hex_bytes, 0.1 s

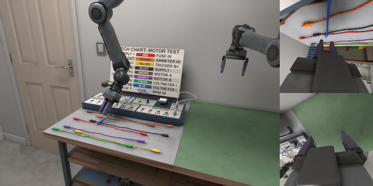R 511 231 979, -1 100 2, 86 2 -51, 94. L -190 429 870, -45 81 -38, 65 0 -76, 22. Base. Camera 1353, 0 34 94, 100 -1 0

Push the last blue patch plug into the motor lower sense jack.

8008008008008008000008087FC80B800800800C2B800800800
